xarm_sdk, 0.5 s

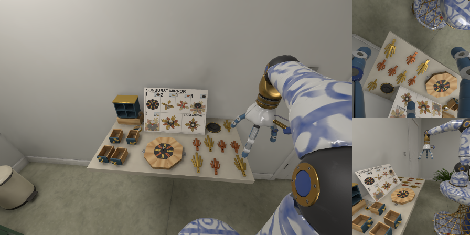R 402 -98 326, 0 0 -100, 0 100 0, 142, tips 0 -82 147, 71 41 147, -71 41 147. Base. Camera 26 155 717, 78 4 -63, 5 -100 0
arm.set_servo_cartesian([402.3, -97.6, 325.9, -180.0, 0.0, -180.0])
arm.set_gripper_position(850)
arm.move_thumb(0.0, -81.8, 146.7)
arm.move_index(70.7, 40.8, 146.7)
arm.move_middle(-70.7, 40.8, 146.7)
base.move(0.0, 0.0, 0.0)

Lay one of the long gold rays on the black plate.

arm.set_servo_cartesian([401.8, -97.6, 326.1, -180.0, 0.0, -180.0])
base.move(98.1, -84.6, 5.8)
